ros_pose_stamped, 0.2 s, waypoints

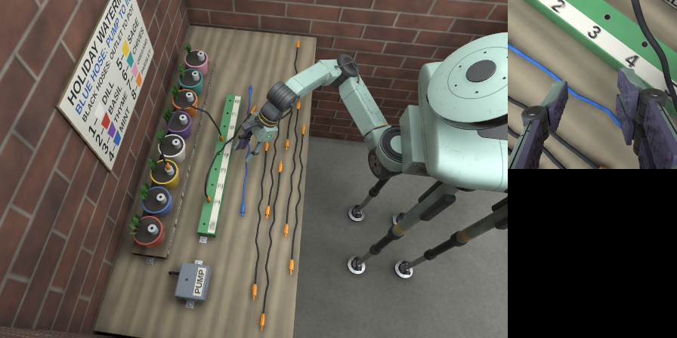R 711 36 97, 41 32 -85, 62 -79 0, 46. Base. Camera 601 621 1131, 6 -45 -89, -99 -13 0
pose: {position: {x: 0.7112, y: 0.0359, z: 0.0967}, orientation: {x: -0.910, y: -0.314, z: -0.257, w: 0.088}}
gripper: {position: 0.0457}
base: {forward: 0.0000, left: 0.0000, turn_left: 0.000}

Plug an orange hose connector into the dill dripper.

pose: {position: {x: 0.7129, y: -0.0140, z: 0.0963}, orientation: {x: -0.906, y: -0.369, z: -0.192, w: 0.078}}
base: {forward: 0.0000, left: -0.0003, turn_left: 0.000}
